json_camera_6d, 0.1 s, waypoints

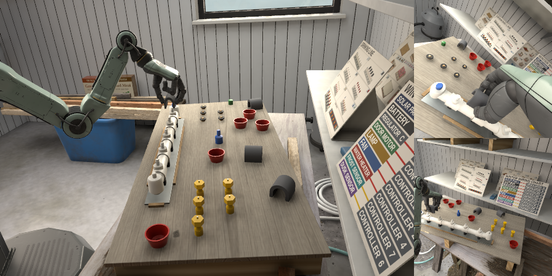R -142 -149 1222, 6 89 45, 100 -5 -4, 35, tips 20 28 148, 31 81 150, 8 82 149, -14 51 67. Base. Camera 1264, -7 -90 -44
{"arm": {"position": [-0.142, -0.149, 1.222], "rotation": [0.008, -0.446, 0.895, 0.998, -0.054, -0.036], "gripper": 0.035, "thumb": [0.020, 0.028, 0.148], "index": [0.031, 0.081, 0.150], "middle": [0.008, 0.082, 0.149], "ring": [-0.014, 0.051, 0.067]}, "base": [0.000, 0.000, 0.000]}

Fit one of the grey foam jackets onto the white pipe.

{"arm": {"position": [-0.142, -0.131, 1.232], "rotation": [0.008, -0.446, 0.895, 0.998, -0.054, -0.036], "gripper": 0.020, "thumb": [0.021, 0.039, 0.146], "index": [0.030, 0.074, 0.148], "middle": [0.008, 0.077, 0.148], "ring": [-0.014, 0.051, 0.068]}, "base": [-0.001, 0.000, -0.001]}
